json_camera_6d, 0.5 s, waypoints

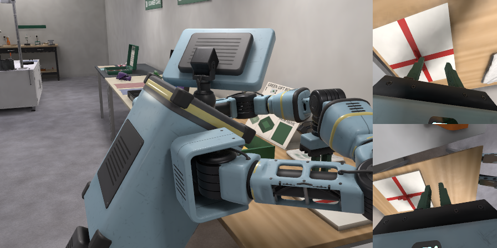R 367 139 990, 4 93 36, -95 14 -28, 20. L 488 134 1256, 11 95 30, 17 -32 93, 53. Base. Camera 1404, -1 -96 -27
{"right": {"position": [0.367, 0.139, 0.990], "rotation": [0.309, 0.328, -0.893, -0.950, 0.142, -0.277], "gripper": 0.020}, "left": {"position": [0.488, 0.134, 1.256], "rotation": [-0.979, 0.050, 0.195, 0.170, -0.318, 0.933], "gripper": 0.053}, "base": [0.000, 0.000, 0.000]}

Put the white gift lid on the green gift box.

{"right": {"position": [0.368, 0.139, 0.990], "rotation": [0.310, 0.328, -0.892, -0.950, 0.142, -0.277], "gripper": 0.020}, "left": {"position": [0.542, 0.204, 1.220], "rotation": [-0.938, 0.207, -0.277, -0.325, -0.257, 0.910], "gripper": 0.053}, "base": [0.000, 0.000, 0.000]}
